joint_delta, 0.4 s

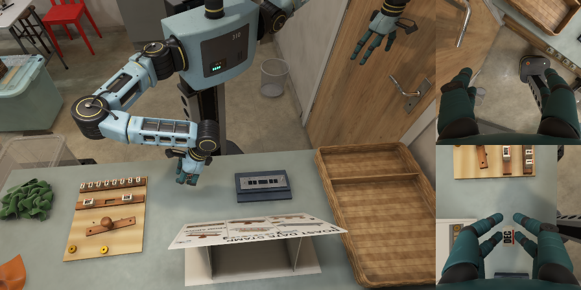R joints 93 68 -103 124 -98 106 85, 343 -330 143, -21 -38 -90, -88 48 0, 15, tips 19 -16 131, 19 15 131, -19 17 131, -19 -17 131. L joints -4 116 18 101 118 -97 108, 403 411 348, 0 0 -100, 0 -100 0, 112, tips 19 66 131, 19 -66 131, -19 -66 131, -19 66 131. Torso joints 727. Base. Camera 775 -439 863, -53 30 -80, 55 84 -5

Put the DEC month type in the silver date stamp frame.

R480241516332568482599500t500500500i500500500m500490497r500510497 L502498499501500499500500 B500500500
